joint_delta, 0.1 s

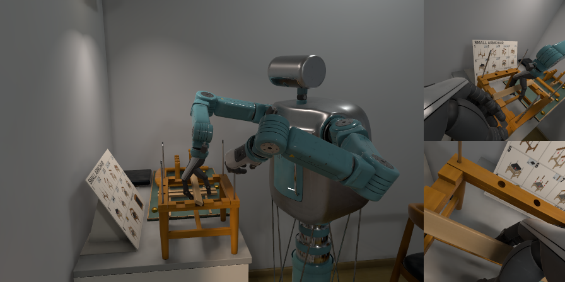R joints 114 14 -109 93 93 -72 109, 491 -6 929, -36 32 -88, 77 -42 -47, 41, tips 15 19 124, 24 75 125, 7 75 125. L joints 80 63 -45 83 127 -94 19, 457 286 1110, -58 -58 -57, -80 54 25, 8, tips 15 -35 124, 24 -58 125, 6 -59 125. Torso joints 256. Base. Camera 867 1101 1387, -34 -91 -22, -93 36 -1

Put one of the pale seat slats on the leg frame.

R524487479534439500539501t500500500i499501500m500500500 L500500500500500500500499t500500500i500500500m500500500 B500500500
